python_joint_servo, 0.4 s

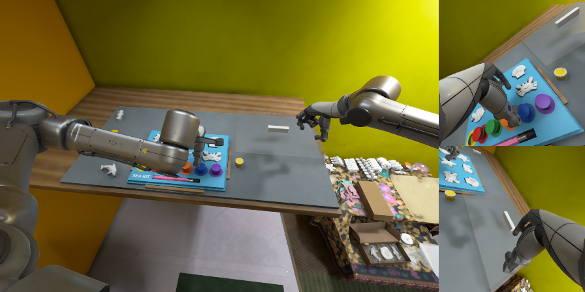R joints 69 55 -70 100 76 -47 13, 697 -139 109, 2 2 -100, 65 76 2, 27, tips 15 20 122, 17 81 123, 7 47 80, -11 43 71. L joints 55 62 -74 138 31 -91 103, 530 200 79, 0 -1 -100, -97 -23 0, 27, tips 15 -21 122, 17 -82 124, 7 -47 80, -11 -44 71. Torso joints 671. Base. Head 15 46. Camera 115 22 574, 68 18 -71, 26 -96 0
right.servo_j([1.199, 0.955, -1.228, 1.749, 1.322, -0.816, 0.224])
right.gripper.move(0.027)
right.move_thumb(0.015, 0.020, 0.122)
right.move_index(0.017, 0.081, 0.123)
right.move_middle(0.007, 0.047, 0.080)
right.move_ring(-0.011, 0.043, 0.071)
left.servo_j([0.962, 1.077, -1.299, 2.403, 0.540, -1.585, 1.789])
left.gripper.move(0.027)
left.move_thumb(0.015, -0.021, 0.122)
left.move_index(0.017, -0.082, 0.124)
left.move_middle(0.007, -0.047, 0.080)
left.move_ring(-0.011, -0.044, 0.071)
torso.move(0.671)
base.move(0.000, 0.000, 0.000)
head.move(0.268, 0.801)

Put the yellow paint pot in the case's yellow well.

right.servo_j([1.199, 0.958, -1.227, 1.752, 1.324, -0.817, 0.224])
right.move_middle(0.007, 0.047, 0.079)
left.servo_j([1.173, 0.695, -1.368, 2.150, 0.831, -1.993, 2.375])
left.move_middle(0.007, -0.047, 0.079)
torso.move(0.670)
